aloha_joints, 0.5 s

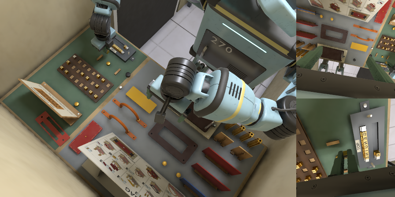R joints 64 91 -82 114 79 -67 117, 284 -492 67, -6 0 -100, -100 2 6, 10. L joints 117 -2 -81 65 -78 104 -110, 459 -60 398, 0 0 -100, 0 -100 0, 110. Torso joints 506. Base. Camera 729 6 1115, -33 -16 -93, -62 78 9
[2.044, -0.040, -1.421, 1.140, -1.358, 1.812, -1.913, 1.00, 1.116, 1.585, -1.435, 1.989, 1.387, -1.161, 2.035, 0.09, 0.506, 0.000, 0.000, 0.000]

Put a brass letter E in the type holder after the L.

[2.044, -0.040, -1.421, 1.138, -1.359, 1.812, -1.914, 1.00, 1.013, 1.752, -1.508, 2.224, 1.295, -1.043, 2.141, 0.00, 0.506, 0.000, 0.000, 0.000]
